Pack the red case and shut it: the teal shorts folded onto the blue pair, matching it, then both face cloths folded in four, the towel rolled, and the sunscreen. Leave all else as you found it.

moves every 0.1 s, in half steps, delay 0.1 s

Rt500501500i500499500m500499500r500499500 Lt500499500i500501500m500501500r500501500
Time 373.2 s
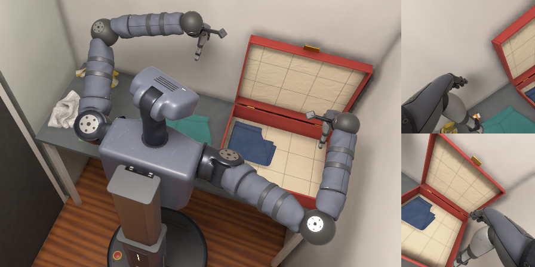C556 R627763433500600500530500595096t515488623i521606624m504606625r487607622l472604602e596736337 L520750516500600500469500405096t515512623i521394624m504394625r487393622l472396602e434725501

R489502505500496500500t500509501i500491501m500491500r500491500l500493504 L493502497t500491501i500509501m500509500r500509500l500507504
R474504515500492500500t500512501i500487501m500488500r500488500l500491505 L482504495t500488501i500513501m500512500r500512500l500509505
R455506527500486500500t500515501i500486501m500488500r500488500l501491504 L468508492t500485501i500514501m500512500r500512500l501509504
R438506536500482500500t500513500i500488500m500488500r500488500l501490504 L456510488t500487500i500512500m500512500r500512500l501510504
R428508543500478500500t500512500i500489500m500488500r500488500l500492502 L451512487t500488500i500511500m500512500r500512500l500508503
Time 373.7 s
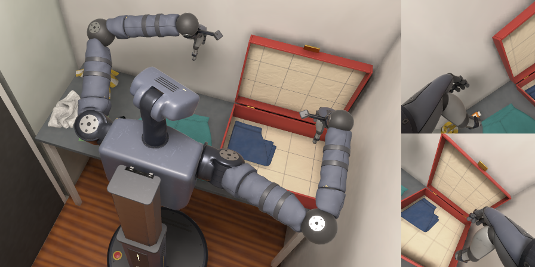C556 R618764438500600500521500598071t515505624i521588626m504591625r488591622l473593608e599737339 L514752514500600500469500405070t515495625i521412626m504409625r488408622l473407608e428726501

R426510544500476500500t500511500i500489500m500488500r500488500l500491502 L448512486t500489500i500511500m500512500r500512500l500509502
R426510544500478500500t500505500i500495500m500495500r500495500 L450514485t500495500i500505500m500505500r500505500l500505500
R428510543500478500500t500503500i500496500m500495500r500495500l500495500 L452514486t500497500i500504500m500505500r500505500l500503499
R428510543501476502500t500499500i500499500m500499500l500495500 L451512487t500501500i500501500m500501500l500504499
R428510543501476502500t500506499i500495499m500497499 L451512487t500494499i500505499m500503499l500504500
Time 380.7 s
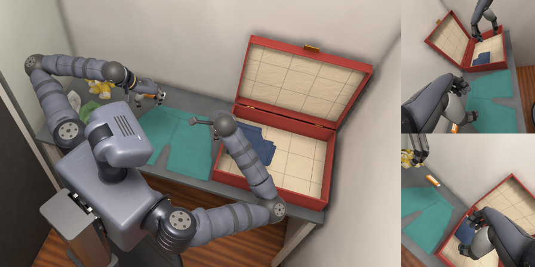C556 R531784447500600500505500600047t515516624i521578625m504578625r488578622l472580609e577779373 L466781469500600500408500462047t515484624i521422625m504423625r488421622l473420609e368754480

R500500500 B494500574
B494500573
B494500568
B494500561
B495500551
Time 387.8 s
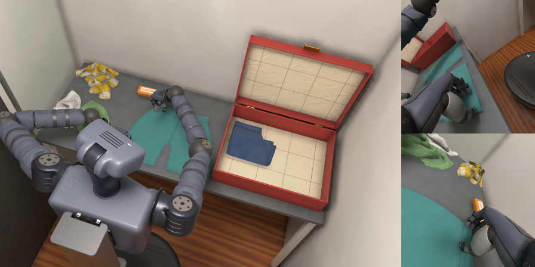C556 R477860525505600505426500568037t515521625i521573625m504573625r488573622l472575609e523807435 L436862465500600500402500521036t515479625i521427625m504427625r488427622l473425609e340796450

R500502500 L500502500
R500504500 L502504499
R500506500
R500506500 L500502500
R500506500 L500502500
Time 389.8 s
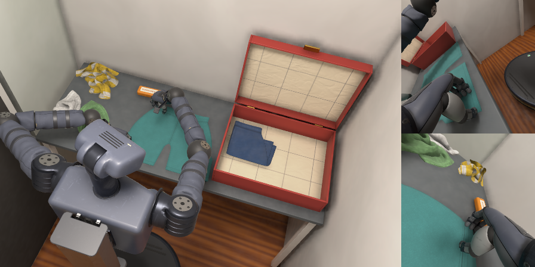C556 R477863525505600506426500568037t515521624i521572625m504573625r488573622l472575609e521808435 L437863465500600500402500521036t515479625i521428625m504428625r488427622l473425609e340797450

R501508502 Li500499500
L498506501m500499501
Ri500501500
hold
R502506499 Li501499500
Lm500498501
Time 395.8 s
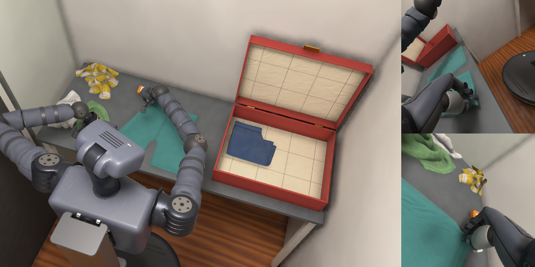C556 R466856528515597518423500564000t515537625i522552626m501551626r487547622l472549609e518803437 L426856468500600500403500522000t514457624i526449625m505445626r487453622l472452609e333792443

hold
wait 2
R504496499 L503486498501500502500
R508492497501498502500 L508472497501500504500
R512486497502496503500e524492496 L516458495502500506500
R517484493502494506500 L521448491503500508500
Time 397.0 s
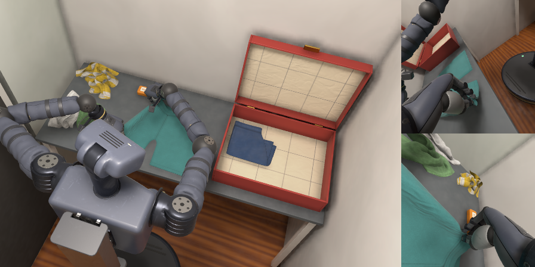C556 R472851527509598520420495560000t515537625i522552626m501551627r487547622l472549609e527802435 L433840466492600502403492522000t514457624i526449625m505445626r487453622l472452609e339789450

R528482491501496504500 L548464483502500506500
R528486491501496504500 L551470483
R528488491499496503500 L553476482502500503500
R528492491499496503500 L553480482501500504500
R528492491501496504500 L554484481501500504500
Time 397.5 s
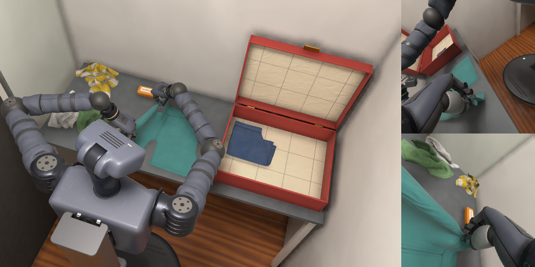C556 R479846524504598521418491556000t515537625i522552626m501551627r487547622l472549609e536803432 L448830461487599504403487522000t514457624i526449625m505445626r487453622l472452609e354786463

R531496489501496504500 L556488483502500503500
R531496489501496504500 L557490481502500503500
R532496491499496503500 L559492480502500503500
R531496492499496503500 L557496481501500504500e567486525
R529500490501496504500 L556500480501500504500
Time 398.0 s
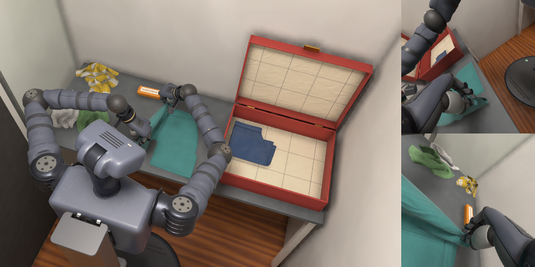C556 R488845522500598521416488553000t515537625i522552626m501551627r487547622l472549609e542804429 L464827456483598505404483522000t514457624i526449625m505445626r487453622l472452609e373783471

R531502489501496504500 L556504480502500503500
R531506489499496503500 L556510480502500503500
R531506492501496502500 L556514483502500503500
R528510491502496503500 L556518483502500503500
R529510490501496504500 L554522481501500504500
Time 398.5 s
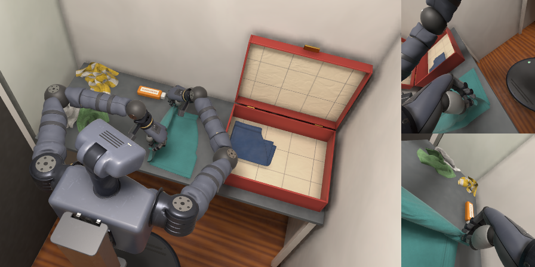C556 R496846519496597522415485550000t515537625i522552626m501552627r487547622l472549609e547806424 L479830451479598506405478522000t514457624i526449625m505445626r487453622l472452609e391783475

R528512491501496504500 L551524483501500504500
R526512492501496504500 L548526483502500503500
R526516492499496503500e512506490 L547532484502500503500
R523518492499496503500e511506491 L545538485502500503500e556510494
R522520493501496504500e508510490 L542542487502500503500
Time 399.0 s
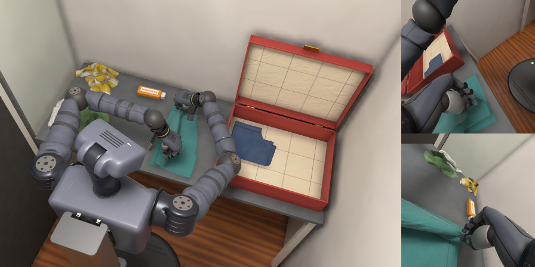C556 R503850516491597522414482547000t515537625i522552626m501552627r487547622l472549609e550809421 L492838446475597507406474521000t514457624i526449625m505445626r487453622l472452609e408786474

R520522494501496504500 L537544487502500503500
R518524495502496503500 L531548489502500503500
R514524496502496503500 L527548490502500503500
R511520498502496503500 L519542492501500504500
R506514498 L513530494
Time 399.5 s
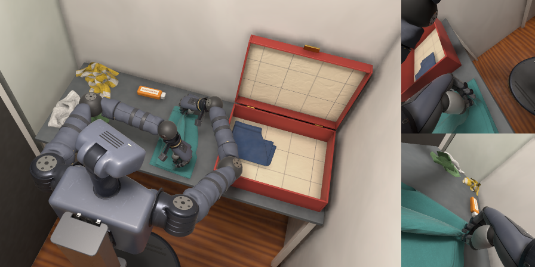C556 R508856515487596523413478543000t515537625i522552626m501552627r487547622l472549609e551813419 L501850443471595509407470521000t514457624i526449625m505445626r487453622l472452609e419792471

R503508498 L506516498
hold
hold
L499500498
hold
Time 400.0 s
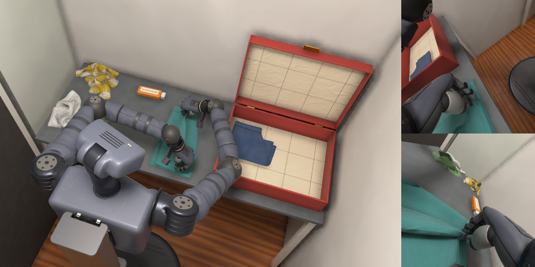C556 R508857515486596523412477543000t515537625i522552626m501552627r487547622l472549609e551813419 L502853443470595509407469521000t514457624i526449625m505445626r487453622l472452609e420793471

hold
R496500501 L496506501501500497500
R496502501497500499500 L492512503500500493500
R494504502 L489514502499500491500
R494504502498500497500 L491514501496500491500
R496504501 L492514503496500491500
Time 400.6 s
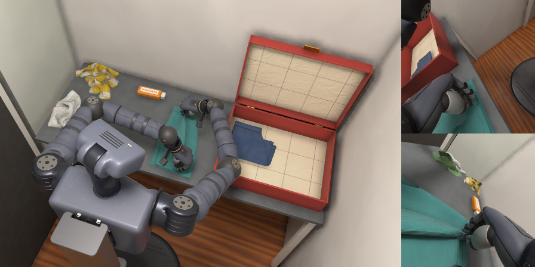C556 R507858515487597522412478543000t515537625i522552626m501552627r487547622l472549609e550813420 L501856443475596508406474521000t514457624i526449625m505445626r487453622l472452609e415796472

R497504499499498498500 L492512503497500492500
R497504499 L493508500499500496500
R498502501499500498500
R500500500
hold
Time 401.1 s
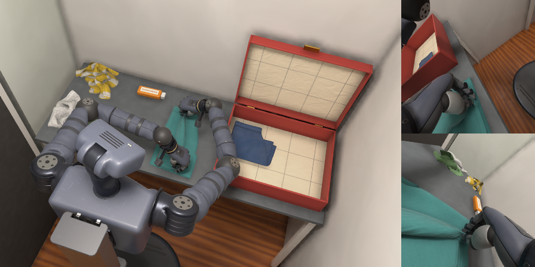C556 R507858515488597521412480543000t515537625i522552626m501552627r487547622l472549609e549813420 L500858443480598507405479521000t514457624i526449625m505445626r487453622l472452609e412798472

hold
Rt504531486i498484493m503491495r500503500l500503501 Lt504474487i494512495m500510496r500497500l499497500
Rt502512494i499502499m502503498r499511501l498512502 Lt502493495i495500498m499498498r500489501l498488501
Rt500489500i500515500m501514500r499520501l499523501 Lt501517501i496483501m499486500r500480501l499476501
Rt500479500i500519500m501520499r500521500l501524500 Lt502526502i498480500m500482500r500478501l501476500
Rt499476501i500517499m502519499l502516499 Lt502528502i498479500m500483500r501486499
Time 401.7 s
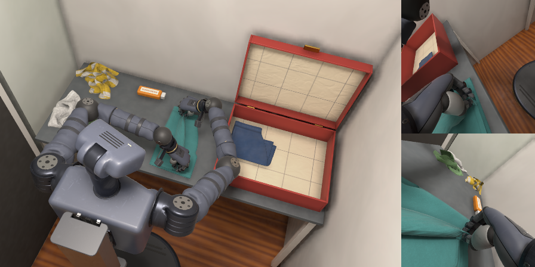C556 R507858515488597521412480543004t516539623i521557626m503557626r487558623l470560611e549813420 L500858443480598507405479521001t514458622i522443625m504441625r487443622l470439611e412798472

Rt500487500i500511499r501508499l502508499 Lt500514500i500490499m500491499r500492499l502493499
Rt500497500m501504500r500506499 Lt500503499r500494499
Ri500502500 Ll500498499
Li500501500
Rr500501500
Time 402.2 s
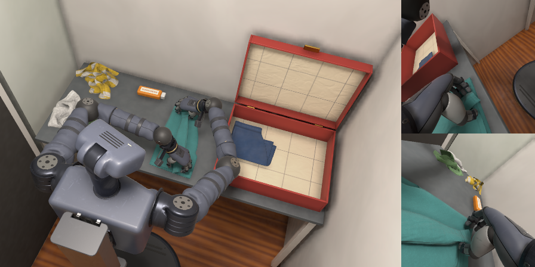C556 R507858515488597521412480543043t515518624i521576625m504575626r487575621l473577609e549813420 L500858443480598507405479521042t515482624i521424625m504424625r487425622l473423609e412798472

hold
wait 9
R503502498498502497500 L503504501497500492500
R508506497495502489500 L507508500495500484500
R512506497492504484500 L512510497493498478500
R518504495491504482500 L518508495491498475500e475526495
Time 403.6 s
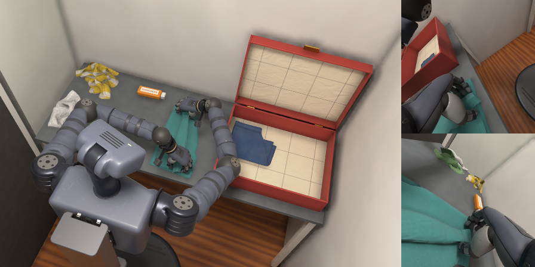C556 R508859514492598519412484544043t515518625i521576625m504575626r487576621l473578609e549812421 L501859443485599505404484522042t515482624i521425625m504424625r487424621l472422609e409800472

R528500491494504487500 L528504491493500483500m500501500
R536500489496504493500 L537500490497500492500
R540496488498504497500 L543498486499500496500
R538494489501504497500 L543496486499500496500
R531492489501504497500 L533492488
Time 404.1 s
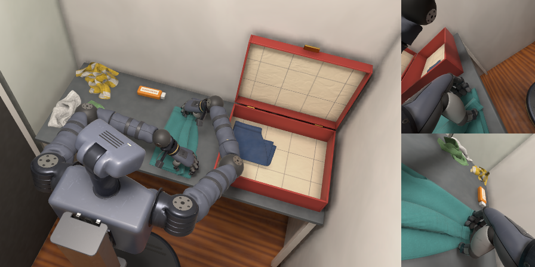C556 R517859512503599514412496548043t515518625i521576625m504575626r487576621l473578609e554809419 L511860440499600500402499521041t515482624i521425625m504425625r487424621l472422609e413805469

R521490491499504498500 L522488493499500496500
R514482493500506500500 L515480497497500492500
R510472493500506500500 L511472498497500492500
R507462493500506500500 L507464500497500492500
R503458491499506503500e521478491 L506458501497500492500
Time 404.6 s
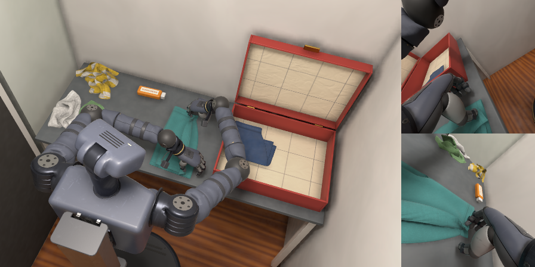C556 R522854509505599514415497552043t515518625i521576625m504575626r487576621l473578609e558806416 L516854439504600499402504522041t515482624i521425625m504425625r487424621l472422609e414804469

R501464490498506501500 L503460501498500494500
R500472493500504500500 L501470502498500497500
R501486497 L501484502499500498500
hold
hold
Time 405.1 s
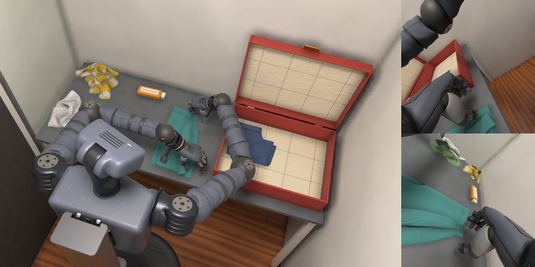C556 R523847508504599514417496555043t515518625i521576625m504575626r487576621l473578609e561803414 L517847439508600497403509521041t515482624i521425625m504425625r487424621l472422609e414802470

hold
hold
R498496497498506501500t500495500i500505500m500506500r500506500l500506500 L483494504500496500500t500506500i500493500m500493500r500494500l501496500
R494492492497512502500t500486500i500514500m500514500r500514500l500511500 L464488511501490502500t500510500i500489500m500489500r500490500l501492501e466486510
R491490487495518503500t500479500i500521500m500519500r500519500l500517497 L444480520501484504500
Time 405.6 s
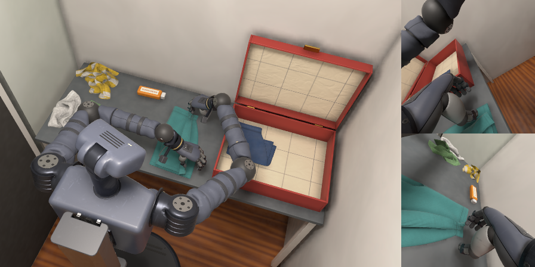C556 R522846507504599512419496559054t515513625i521581626m504582626r487582622l472584610e562803414 L514845440508600498402508518052t515487624i521419625m504419625r487419622l473417609e410801471

R491490482493524504500t500482500i500517500m500517500r500515500l500513496 L427478524499480506500
R490492481492528506500r500510500l500509496 L422476527501478504500l499498500
R485494481492528506500 L424476526502478506500
R484496479491526504500l500502499 L425478528500478507500
R483498478491526504500l500501500 L427480527500478507500
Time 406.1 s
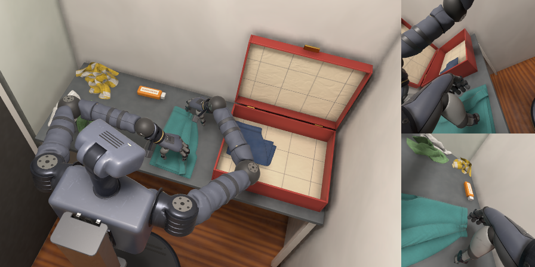C556 R519844502502600504436498577089t515495625i521598625m504598626r487599622l472598605e566802410 L493839447503600499400503498062t515492624i521414625m504414625r487414621l472412610e391797473

R482498476493528504500 L428480528502478506500e433476496
R478500474495528503500 L427480531501476504500e430476491
R471502471497530502500 L424482538499474503500e425478485
R462506468498532501500 L424482545499472503500
R455508468500532500500 L424482552501472502500
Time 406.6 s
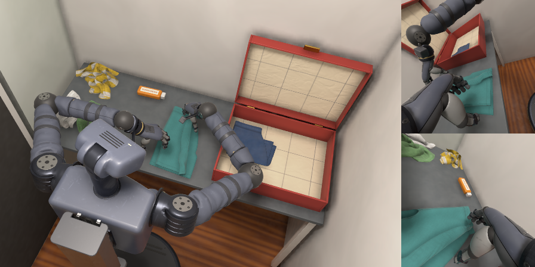C556 R511845494500600500460500592089t515495625i521598625m504598626r487599622l472599605e568803407 L472834457500600500404500474062t515492624i521414625m504414625r487414621l472412610e370791470

R452510467500532500500 L426482556500472500500
R452512467500532500500 L431484555500472500500
R453516469500532500500e483514514 L435486555500474500500
R458520473500532500500 L443490547500474500500
R465524480500532500500 L450492540501472502500
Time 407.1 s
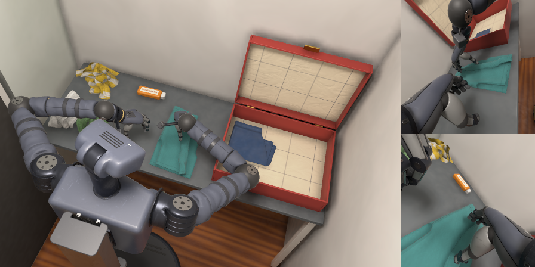C556 R499848485500600500489500599089t515495625i521598625m504598626r487599622l472599605e564807409 L454830472501600500414501450062t515492624i521414625m504414625r487414621l472412610e351788461

R476534485498526501500 L460494526499472503500
R485544488498518501500 L471496517500476500500
R494550494500510500500 L481500508500482500500
R496548498 L489500502500488500500
R499530498 L496500501500494500500
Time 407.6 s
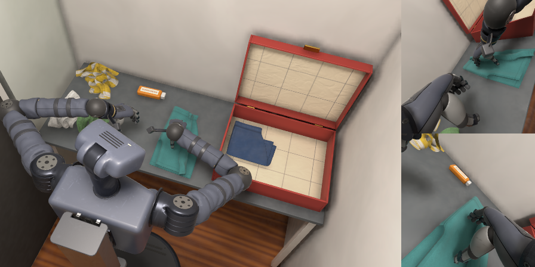C556 R495860483500600500504500600089t515495625i521598625m504598626r487599622l472599605e559815410 L446829476501600500425501434062t515492624i521414625m504414625r487414621l472412610e347787457

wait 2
R500500500
hold
R507502500500502500500
R518502498
R528502496
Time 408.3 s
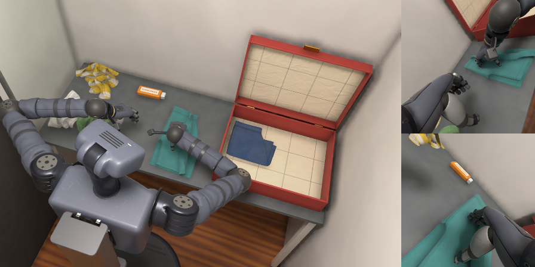C556 R497861482500600500505500600089t515495625i521598625m504598626r487599622l472599605e560815408 L446829476501600500426501433062t515492624i521414625m504414625r487414621l472412610e347787457

R534500494
R538500496e525486479
R538500496
R537500497
R538500496
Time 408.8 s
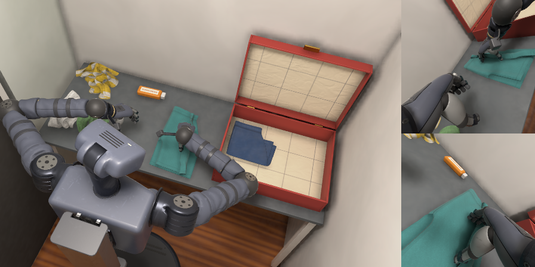C556 R507862481500600500505500600089t515495625i521598625m504598626r487599622l472599605e566813403 L446829476501600500426501433062t515492624i521414625m504414625r487414621l472412610e347787457

R538498496
R538500496
R538500496
R538500496
R537500497
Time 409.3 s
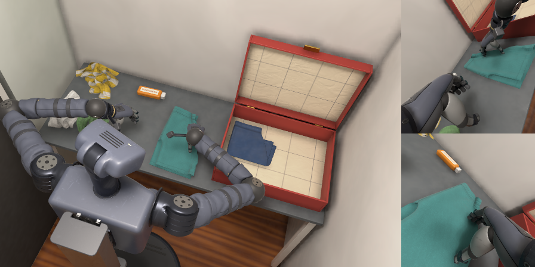C556 R517861480500600500505500600089t515495625i521598625m504598626r487599622l472599605e571811396 L446829476501600500426501433062t515492624i521414625m504414625r487414621l472412610e347787457

R538500496
R540496495
R540492495
R531486496
R517480496e512480492
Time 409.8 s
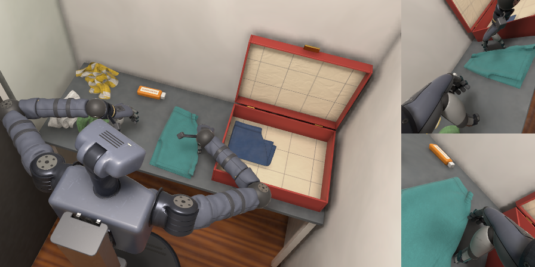C556 R527860479500600500505500600089t515495625i521598625m504598626r487599622l472599605e575808391 L446829476501600500426501433062t515492624i521414625m504414625r487414621l472412610e347787457

R508472494
R502468492
R499468491
R497474492
R498486497
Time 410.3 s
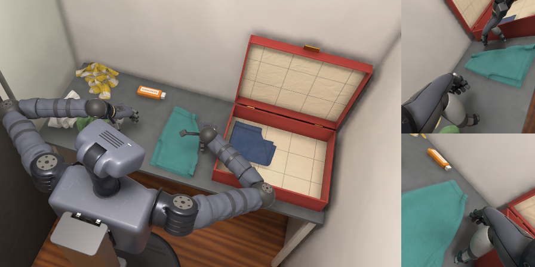C556 R528852477500600500505500600089t515495625i521598625m504598626r487599622l472599605e577803390 L446829476501600500426501433062t515492624i521414625m504414625r487414621l472412610e347787457

R500496500
hold
hold
R496500498501500502500t500507500i500492500m500493500r500492500l500493503 L517502503500498500500t500496500i500502500r500502500l500502500
R492500496501500504500t500511500i500488500m500489500r500489500l500490504 L535506506500496500500t500492500i500505500m500502500
R490500492502500506500t500510500i500489500m500489500r500489500l500490503 L553512508499494498500t500497500i500502500m500501500e554508534
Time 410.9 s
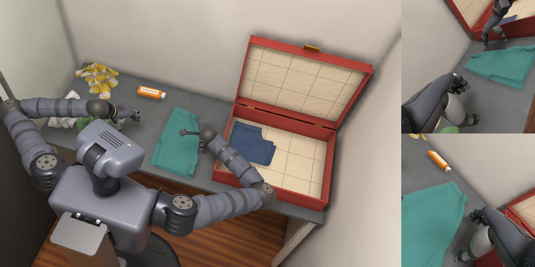C556 R527852477499600500505500600076t515501625i521591626m504592626r487592622l472593608e578804389 L450830477501600500427501432058t515488624i521416625m504415625r487416621l472414610e350788460

R487500492502500506500t500509500i500496500m500495500r500496500l500493501 L564518510498492497500t500501500m500502500e565512536
R487502492502500506500t500502500i500496500m500495500r500495500l500496500 L569520510498490497500e566516535
R486502490503500508500t500502500 L565524508498490497500
R486502490503500508500t500502500i500497500 L560528508499490496500
R487502492503500508500 L556532509499492496500
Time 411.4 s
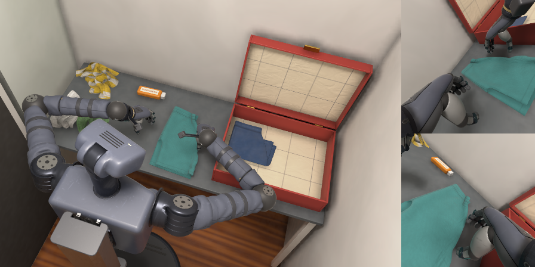C556 R523852475492600503505498600061t515508625i521584626m504584626r487584622l472585609e578805387 L467836479504600498433501426057t515489624i521417625m504416625r487416621l472414610e368793469

R488504493503500508500t500499500m500499500 L552534506499492496500
R490506492503500508500t500505499i500496499m500497499 L548536504499492496500
R490506492502498506500t500500499i500499500m500499500 L545538504499490496500
R491504494502498506500t500507500i500497500m500498500 L543540503499490496500
R491506494502500506500t500499500i500502500m500501500 L539542501499492498500
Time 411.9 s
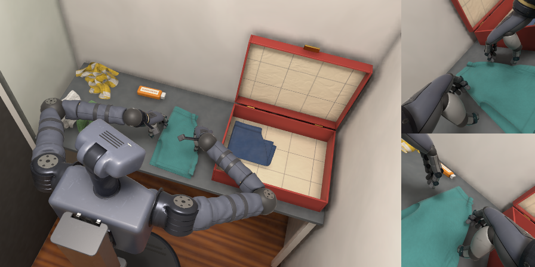C556 R520853473485599505504496600055t515512624i521581625m504582626r487584622l472585609e579806384 L481846481508600498440503420057t515489624i521417625m504417625r487416621l472414610e381801471

R491510494502500506500 L535544499499494498500e536522500
R489522495 L531548499
R491532497 L528552498
R493534497 L519548497
R496526498 L512536500
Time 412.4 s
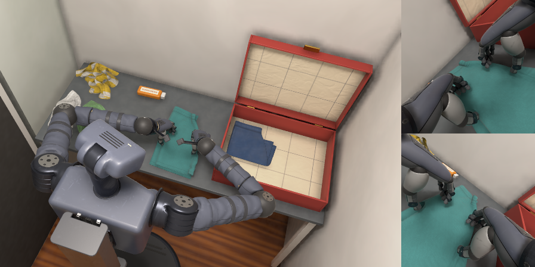C556 R518859472483598505505495600057t515511624i521583625m504583625r487584622l472585609e578809383 L489859480508600497442502419057t515489624i521417625m504417625r487416621l472414610e389808470

R498514497 L506518498
R499504498
hold
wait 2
R500502500 L500502500
R498504501 L500506500
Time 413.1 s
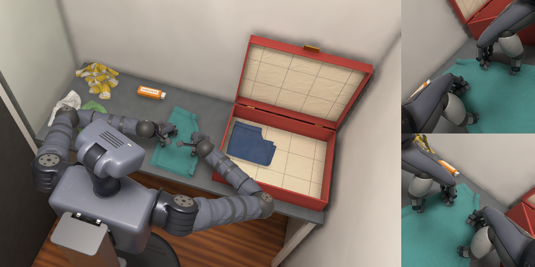C556 R518861471483598505505495600057t515511624i521583625m504583625r487584622l472585609e577810383 L490861480508600497442503419057t515489624i521417625m504417625r487416621l472414610e390810469

L500508500
R500502500 L500508500
R500504500 L500508500
hold
R498504501 L500508500m500500501
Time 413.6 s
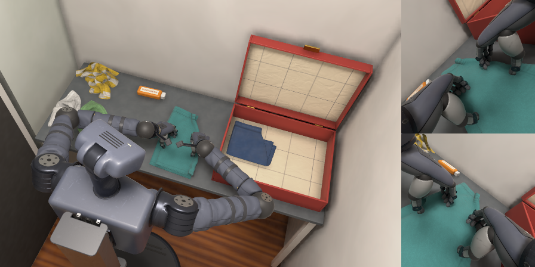C556 R517862471483598505505495600057t515511624i521583625m504583625r487584622l472585609e577811383 L490863480508600497442503419058t515490624i521417625m504417625r487416621l472414610e390810469

R498504501 Lt500500501
R500504500
R500506500
Rm499500500 Lm501500500
hold
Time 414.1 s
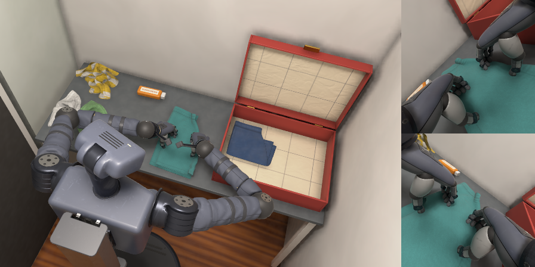C556 R517863471483598506505495600057t515511624i521583625m504583625r487584622l472585609e577811383 L490863480508600497442503419057t515490625i521417625m504417625r487416621l472414610e390810469

R498506501
hold
R500506500t500499500
hold
Lt500499499
Rt501499501
Rm501501500
Lm500499500
Rt501503500i500495500m500496500r500496500l500495500 Lt500494500i500505500m500504500r500504500l500503500
Rm500495500r500495500l500494500 Li500506500m500505500r500505500
Rt500504499i500495500m500495500r500495500l500494500 Lr500505500l500503500
Rt500504500i500495500m500495500r500495500l500494500 L500508500t500495500i500505500m500505500r500505500l500503500
